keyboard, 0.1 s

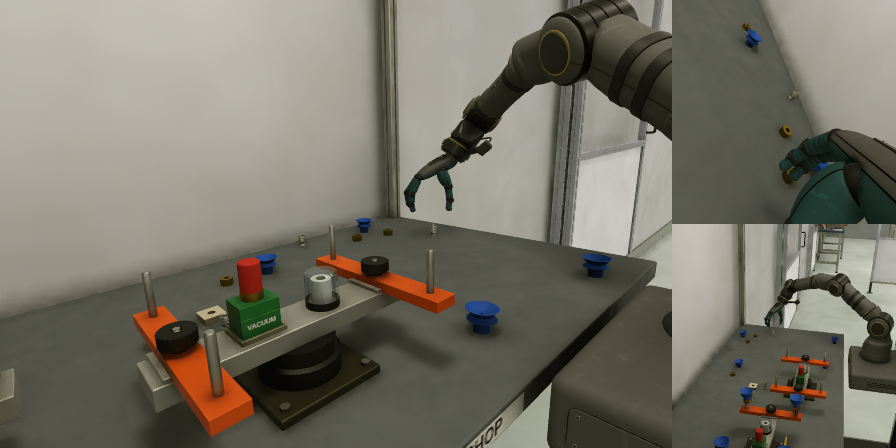R 198 173 833, 0 100 -1, -99 0 15, 64, tips 13 1 104, 17 77 105, 3 77 105. Base. Camera 247, -1 23 97, 100 6 0

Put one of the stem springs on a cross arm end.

> d2 f4 w3
